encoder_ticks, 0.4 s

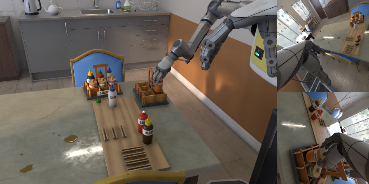R joints -1 91 -50 116 -9 -13 51, 451 -469 150, 26 -26 -93, 70 71 0, 42, tips 14 21 134, 26 80 135, 7 79 136, -12 46 60. L joints 21 86 26 130 103 -93 25, 454 399 589, 0 0 -100, -91 42 0, 104, tips 9 10 133, 25 -112 135, 7 -113 135, -11 -113 131. Torso joints 837. Base. Camera 694 829 763, -8 -88 -47, -100 8 1
2034,3084,1478,3367,1942,1905,2629,42,14,21,134,26,80,135,7,79,136,-12,46,60,2286,3028,2346,3525,3223,993,2336,104,9,10,133,25,-112,135,7,-113,135,-11,-113,131,837,0,0,2048

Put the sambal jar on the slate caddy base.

2025,3057,1485,3342,1935,1920,2624,27,16,45,128,25,68,133,7,68,132,-12,46,60,2287,3028,2346,3525,3223,993,2336,104,9,10,133,25,-112,135,7,-113,135,-11,-113,131,837,0,0,2048
